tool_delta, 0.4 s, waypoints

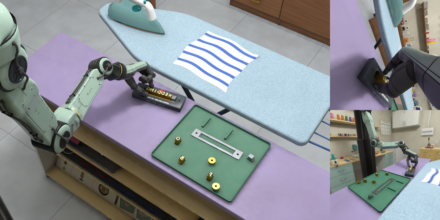R -78 1361 1268, 54 82 -18, 42 -8 91, 17, tips 19 30 148, 20 81 150, 8 51 84, -13 49 76. Camera 1408, -1 76 65, 100 1 0

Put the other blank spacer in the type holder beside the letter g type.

R462499472497504509498t500502500i500499500m500501505r500500502
